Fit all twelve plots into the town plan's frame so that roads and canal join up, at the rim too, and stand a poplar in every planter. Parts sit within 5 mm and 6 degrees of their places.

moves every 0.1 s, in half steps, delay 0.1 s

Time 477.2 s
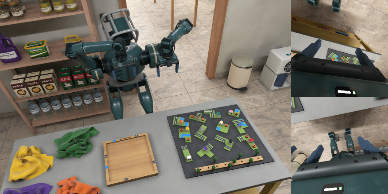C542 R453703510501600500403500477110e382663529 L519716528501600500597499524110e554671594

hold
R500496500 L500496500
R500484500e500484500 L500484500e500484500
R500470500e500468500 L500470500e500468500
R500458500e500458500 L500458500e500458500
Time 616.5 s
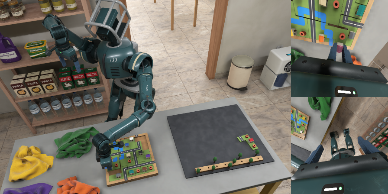C542 R383673499500600499418500557110e349634564 L434755390498600499521500402017e485709446

L500514500
L500504500
hold
hold
L503508500500498500500
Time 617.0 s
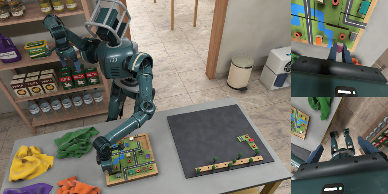C542 R383673499500600499418500557110e349634564 L434759389498600499521499402017e485711446

L503516500
L503516500500498500500
L500512500
L500510500
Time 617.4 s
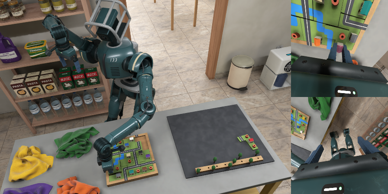C542 R383673499500600499418500557110e349634564 L434761389498600499522499403017e485712446

L500510500
L500508500
L500508500
L500508500
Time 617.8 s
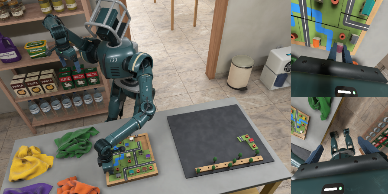C542 R383673499500600499418500557110e349634564 L434763389498600499523499403017e485713446

L500506500
L500504500
L500502500
hold
hold
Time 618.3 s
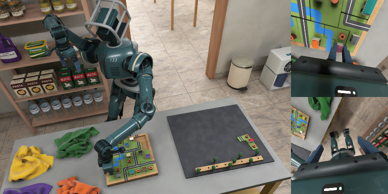C542 R383673499500600499418500557110e349634564 L434765389498600499522500403017e485713446

L500502500500500500510
L500502500500500500508
hold
hold
L500492500
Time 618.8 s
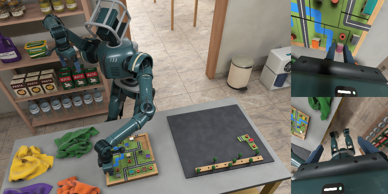C542 R383673499500600499418500557110e349634564 L434765389498600499522500403025e485713446

L500478500
L500462500
L500452500
L500452500
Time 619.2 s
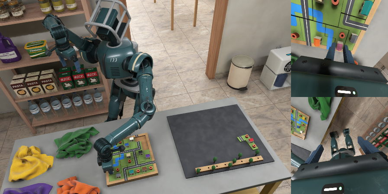C542 R383673499500600499418500557110e349634564 L434759389498600499523500403025e485710446

L500458500
L500472500
L500488500
hold
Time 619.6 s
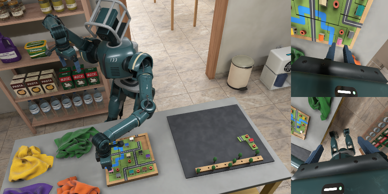C542 R383673499500600499418500557110e349634564 L434752389497600499522500403025e485708445

hold
hold
B497502496
B489507486
B478515471
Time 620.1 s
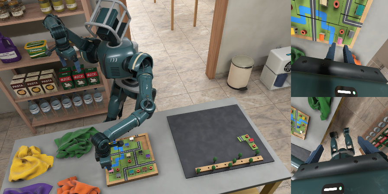C542 R383674500500600500419501559110e351634567 L433752390498600499521500402025e485708445

B468522457
B460528445
B454533437
B451536433
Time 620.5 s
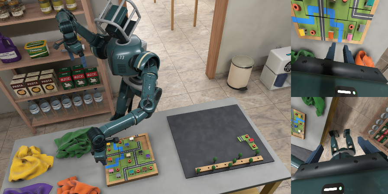C542 R393673517500600499429501571110e372634587 L425751400498600500505500400025e484708447

B452536433
B454534435
B459529443
B466524453
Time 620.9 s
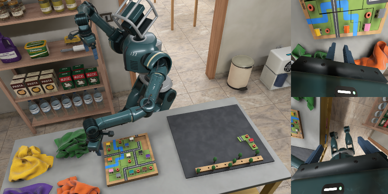C542 R408673533500600499443501582110e395634604 L418751413497600500488500401025e485708448

B476517466
B487509481
hold
hold
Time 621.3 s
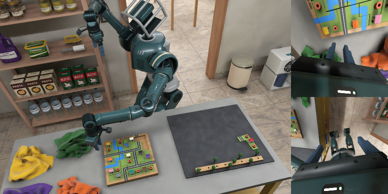C542 R416673540500600499450500587110e413634614 L415751419497600500479500402025e485708448

hold
hold
hold
hold
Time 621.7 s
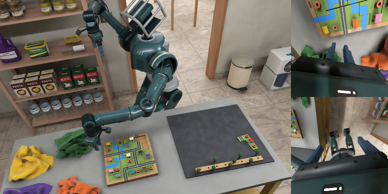C542 R415673540500600499450500587110e412634613 L415751419497600500479500402025e484708448

hold
L517500500500500500507
L536500502
L558502503500502500500
L573502502500504500500
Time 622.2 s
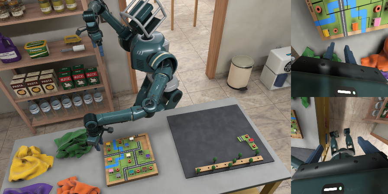C542 R415673540500600499450500587110e412634613 L420751419497600500479499402032e493709446

L590502502501508498500
L604502505501512498500
L611502505503516500500
L612502504503518500500
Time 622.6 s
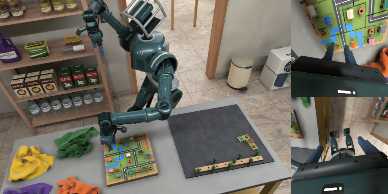C542 R415673540500600499450501587110e412634613 L441751420497600499472499404032e516709442

L612502504503518500500
L612500504501518498500
L611500505501518498500
L612502506503518500500
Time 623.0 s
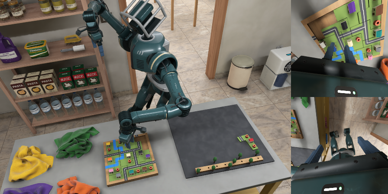C542 R415673540500600499450501587110e412634613 L465751421498600499459498409032e540703446

L614502505503518500500
L612500504500516500500
L611500505500516500500
L611500505503518500500e573450559
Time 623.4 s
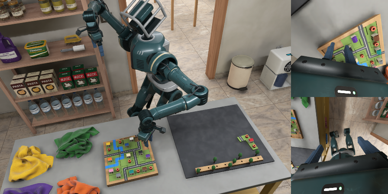C542 R415673540500600499450501587110e412634613 L490751422498600499447498415032e560690457

L612500504503518500500e567456565
L611500505500518500500e560460567
L610500507500518500500e551468565
L609500504502516501500
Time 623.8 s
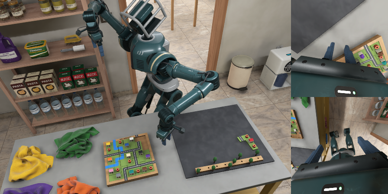C542 R415673540500600499450500587110e412634613 L511751423498600499437498423032e571683468

L609500504500516500500
L609500504500518500500
L611500505500520500500e532492561
L609500504500518500500e526502552
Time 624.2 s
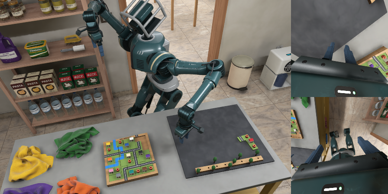C542 R415673540500600499450501587110e412634614 L539751424499600499426498433032e582677486

L610502502500518500500e523502550
L609502504500518500500e518502543
L608500503500518500500e515506536
L610500502498518499500e513510532
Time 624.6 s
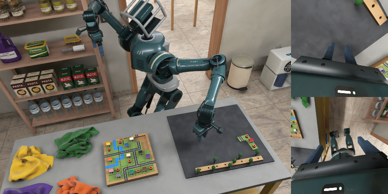C542 R415673540500600499450501587110e412634614 L560751425499600499419498442032e585678494

L609500501498518499500e511512526
L609500504501520498500e508514519
L609500504500520500500e507518510
L609500501498518499500e506522505
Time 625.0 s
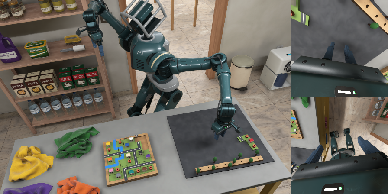C542 R415673540500600499450501587110e412634613 L585751426500600499411499454032e588680499

L610500502498518499500
L609500501498518499500
L600500500498516499500
L588502498498512499500
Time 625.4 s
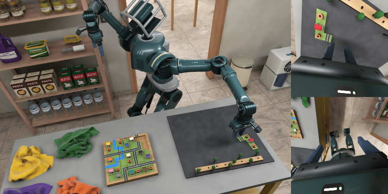C542 R415673540500600499450501587110e412634614 L612751427500600498406499467032e588686497

L573514499500508497500
L556526499500506497500
L534534498
L517534498
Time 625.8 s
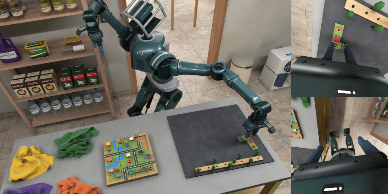C542 R415673540500600499450501587110e412634614 L626754427501600498404500472032e587691492

L506520499
L501506498
hold
hold
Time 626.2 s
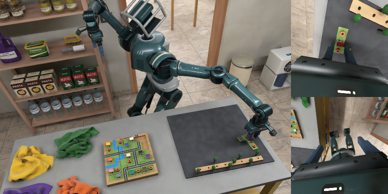C542 R415673540500600499450501587110e412634614 L628759427501600498404500473032e586694490

L498510499
L498518499499502502500
L498524499
L500526497
